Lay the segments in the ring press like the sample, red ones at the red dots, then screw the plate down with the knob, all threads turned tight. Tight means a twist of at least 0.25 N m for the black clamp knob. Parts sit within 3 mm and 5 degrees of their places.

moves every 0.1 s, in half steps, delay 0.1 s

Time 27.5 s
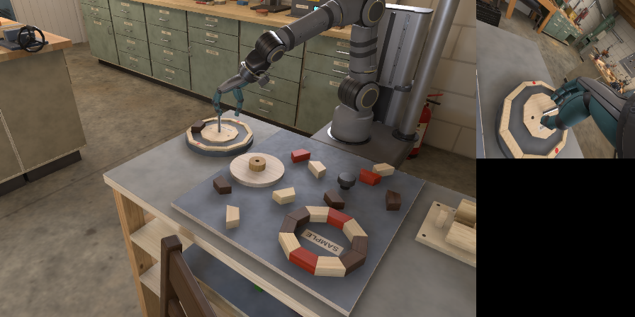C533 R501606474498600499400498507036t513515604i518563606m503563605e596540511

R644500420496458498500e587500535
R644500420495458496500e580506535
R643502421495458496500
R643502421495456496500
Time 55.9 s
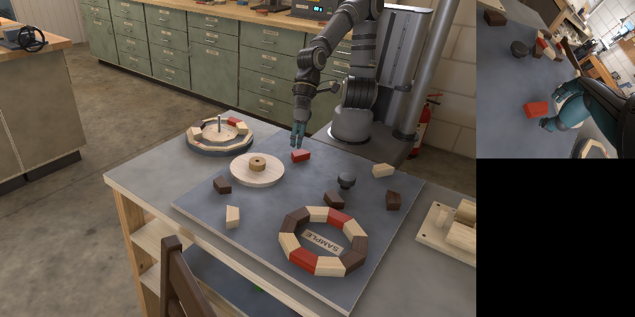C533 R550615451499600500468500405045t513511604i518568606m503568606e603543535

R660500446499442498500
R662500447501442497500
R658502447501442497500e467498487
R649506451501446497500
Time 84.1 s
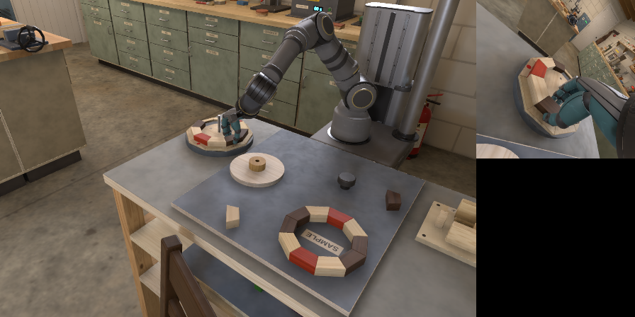C533 R500623468498600501444498583023t512521604i517556605m503557605e561556510

R500502500t501514497i500490498m500495499
Rt500505499i500497499m500498499
Rt500499500i500501500m500501500
Rt500499500
R500500500t500498500i500502500m500502500
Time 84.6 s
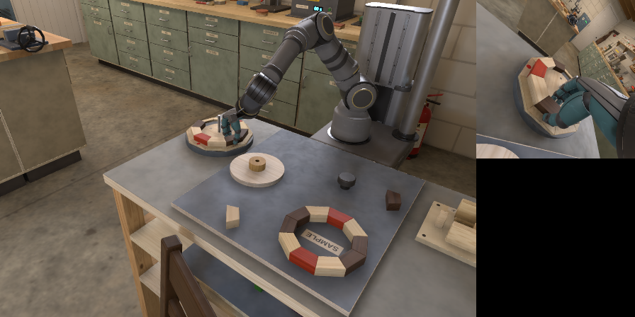C533 R500623468498600501444498583026t512520604i518558605m503558605e561556510

R499494498t500498500i500502500m500502500
R499474496498498501500t500494500i500506500m500506500
R499452484498492501500t500491500i500508500m500508500
R500448444495478503500t500493500
R502458397495462506500
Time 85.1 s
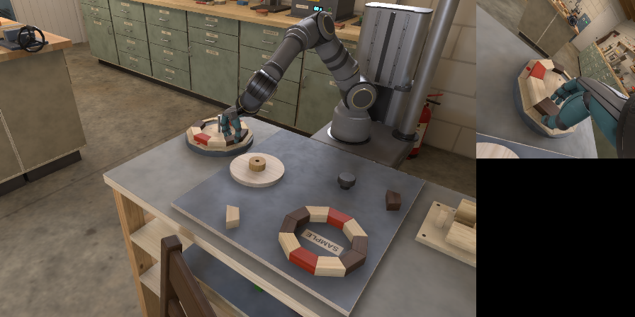C533 R500620467498600501443498582037t512514604i518564605m503564605e562555510

R503476360493452507500
R505488341493446507500t501500500
R506496336490444507500
R505498334489442505500
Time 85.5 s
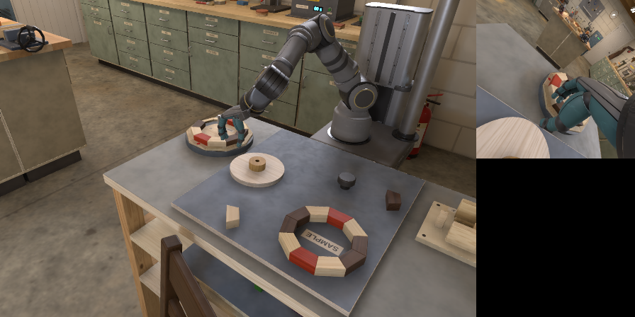C533 R500615449495600497426498567044t512511604i518567605m503567605e560558503

R505500334487442506500e480552431
R505500334487442506500
R505500334486442505500
R503500338488444503500
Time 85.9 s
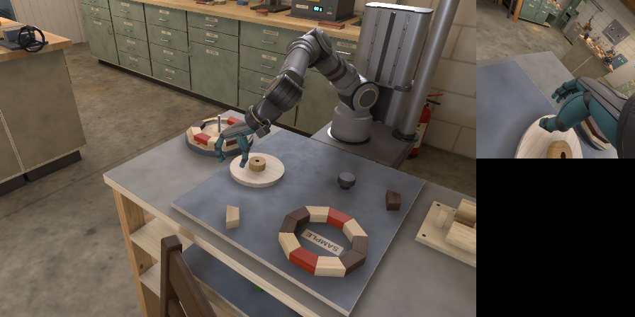C533 R501615422494599490409499541044t513511604i518567605m503567605e557566492

R501504361489452502500
R502508387491460501500
R503510406491466501500e510564440
R501518427493472500500e504564456
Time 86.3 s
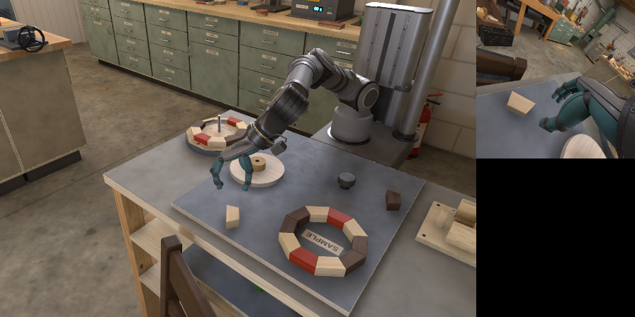C533 R502615399498599483401500515044t513511604i518567605m503567605e558576479

R498530448494478502500e495556472
R497530471496486501500
R497520485
hold
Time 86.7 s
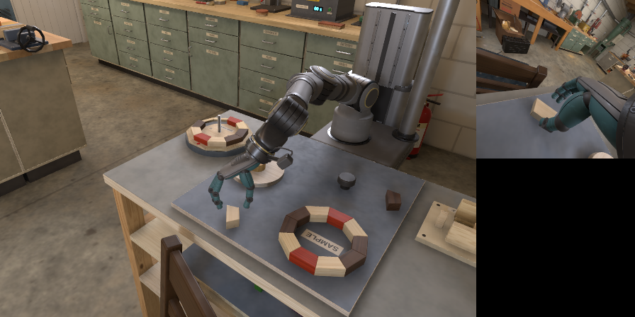C533 R502619389500598480400500501044t513511604i518567605m503567605e558584473

hold
hold
R501514502t500501500i500499500m500499500
R499526503t500507500i500493500m500493500
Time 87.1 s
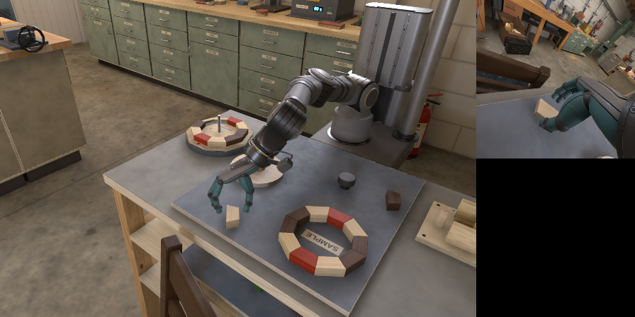C533 R502620388500598479400500500044t513511604i518567605m503567605e558586473

R499530503t500512500i500488500m500488500
R499524503t500512500i500488500m500488500
R499514503t500510500i500494500m500495500
Rt500501499i500498499m500499499
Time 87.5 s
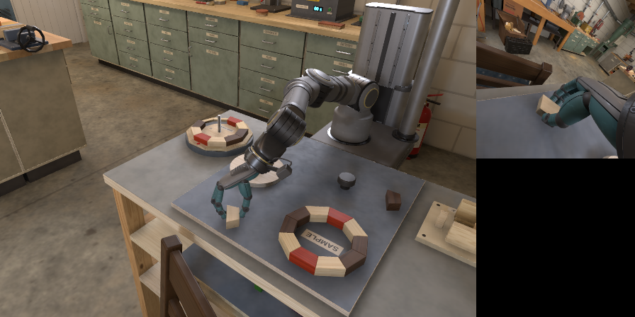C533 R502624388500598479400500500025t513520605i518557606m503557606e557586474

Rt500508498i500493498m500497499
R500500500t501515496i499489497m500495498
R500488500500502500500t501518495i499488496m500494498
R501472502500506500500t501519495i499487496m500493498
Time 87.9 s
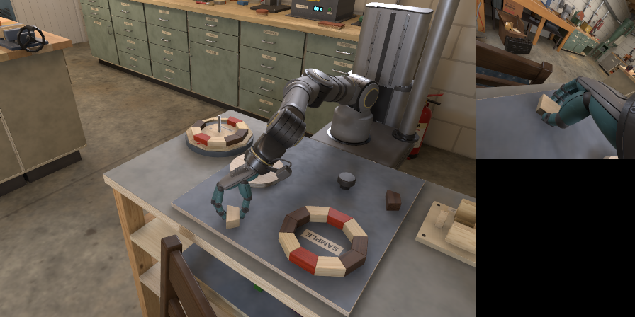C533 R502624388500598479400500500024t513520604i518556605m503557605e556586474

R503458501e507512485
R500438517500516500500m501493498e504514488
R495416545500532500500t502519494
R489402583500546500500
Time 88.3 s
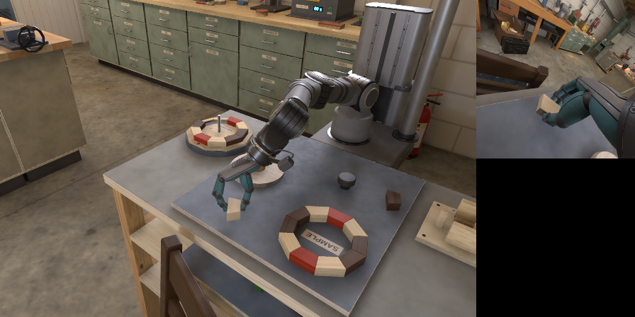C533 R502618389499598479400500505023t513521604i517556605m503556605e557587472

R489408614500554500500
R487426637500556500500
R486450653502558499500e460450605
R487468662502558499500e466446613
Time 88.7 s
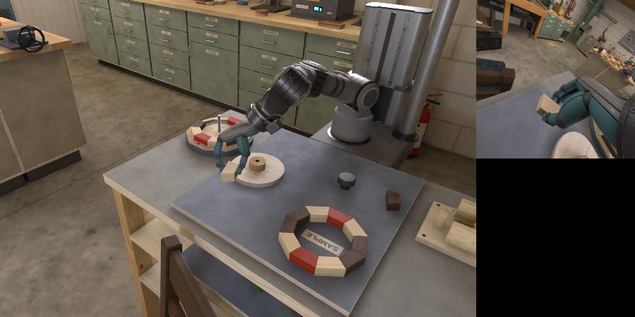C533 R500604406493598479406500533023t513521604i518556605m504556605e554582479

R488484666502558499500e480442616
R487494669502558499500e498432613
R487500669502558499500e516428608
R486504670503560498500e528430597
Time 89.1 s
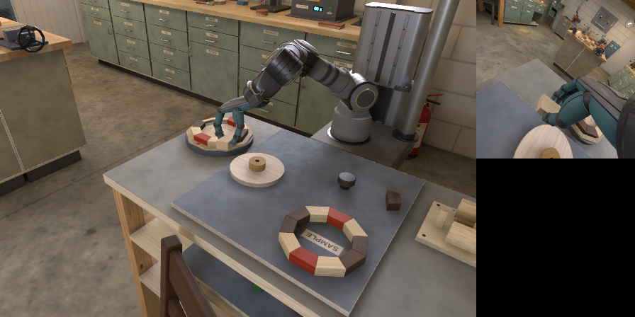C533 R498601432487597482420500560023t513521604i518556605m504556605e550573498

R486504670503560498500e537434589
R486504670503560498500e539446582
R487504669501560497500e539456578
R487506669501560497500e544460567
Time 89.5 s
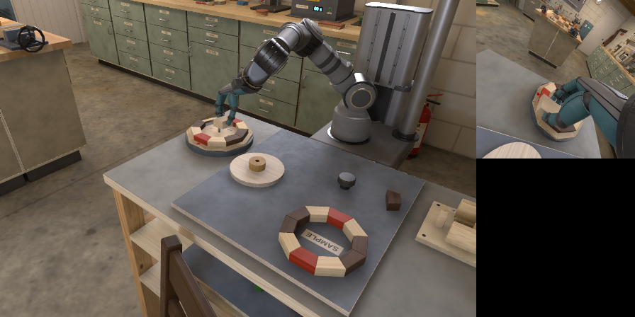C533 R496601458482598488443500582023t513521604i518556605m504556605e555562513

R486508667502558499500e542466561
R486518663502558499500
R487532657502558499500
R488554642502556499500
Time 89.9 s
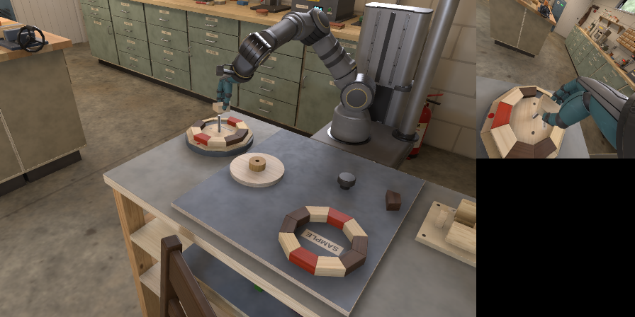C533 R493603485480598494471500596023t513521604i518556605m504556605e561557523

R492576612502552499500
R494586577502542499500
R497582541500528500500
R498560518500516500500
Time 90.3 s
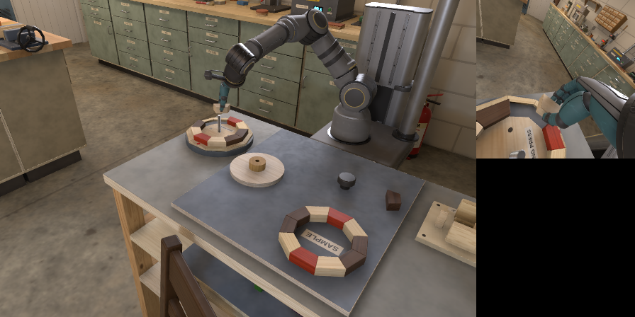C533 R492614502479598500498500600023t513521604i518556605m504556605e561558530

R499536506
hold
hold
hold
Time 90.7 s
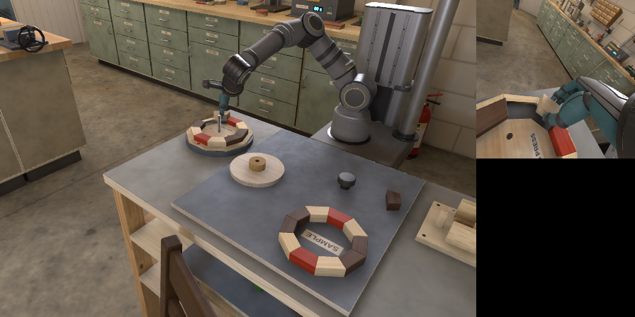C533 R492620504479598501503500600023t513521604i518556605m504556605e559560530

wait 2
R501500494500502500500
R500500490501502497500
R500500486501504497500
R500502486
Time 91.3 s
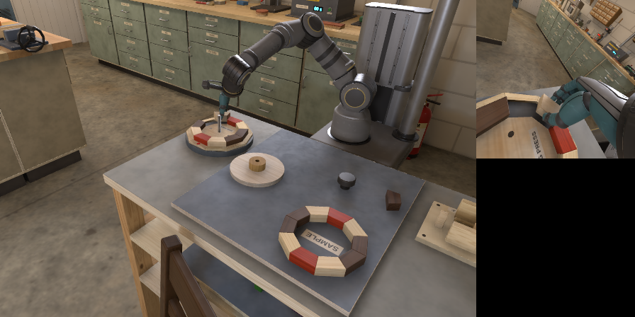C533 R492620503480598501504500600023t513521604i518556605m504556605e558561530

R498504487
R499508491500500500500
R499510496
R499514498
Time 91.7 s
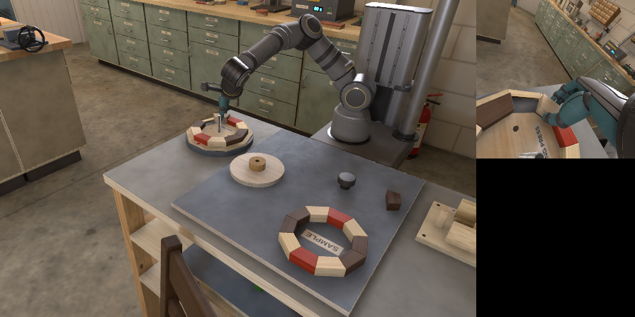C533 R492621501480598501505500600023t513521604i518556605m504556605e557562528

R500512500
hold
hold
hold
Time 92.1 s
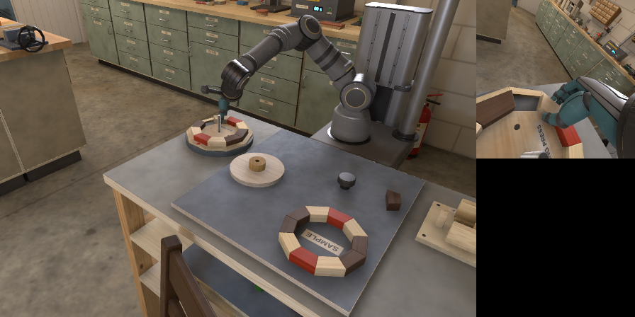C533 R492623501480598501505500600023t513521604i518556605m504556605e556562529

R500502500t501515496i500490497m500494498
Rt500506499i500496499m500498499
Rt500499500i500501500m500501500
Rt500499500
R499498498t500499500i500502500m500502500
